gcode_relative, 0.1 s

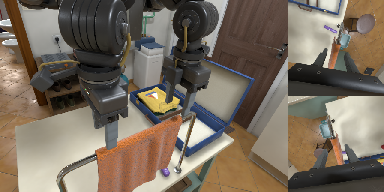R 668 -143 367, 0 0 -100, -99 -16 0, 54. L 635 61 368, 0 0 -100, 99 16 0, 54. Base. Camera 921 -190 624, -75 39 -54, 42 91 7

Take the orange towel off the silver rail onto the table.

G4 P0
